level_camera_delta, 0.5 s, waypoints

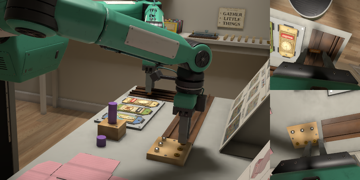R 141 359 802, -1 100 0, 34 0 94, 24. L 73 359 1240, 0 100 0, 24 0 97, 55. Base. Camera 393, 1 29 96, 100 -5 0

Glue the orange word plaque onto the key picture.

R499512499500500499500 L500515500 B500500500
